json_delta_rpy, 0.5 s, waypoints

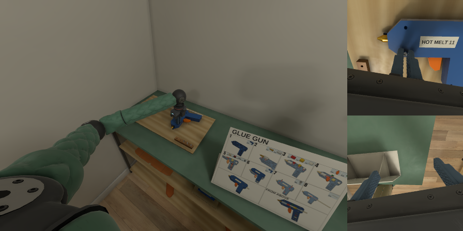R 645 -560 1167, 0 0 -100, 0 -100 0, 110. L 776 224 856, 0 0 -100, 92 -38 0, 8. Base. Head 20 40. Camera 142 26 1480, 71 26 -65, 34 -94 0

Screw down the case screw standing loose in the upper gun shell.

{"right": {"position": {"x": 0.0, "y": -0.1, "z": -0.1}}, "left": {"position": {"x": 0.0, "y": -0.2, "z": -0.3}, "rotation": {"roll": -0.2, "pitch": 0.1, "yaw": -64.6}, "grip": 0.06}}
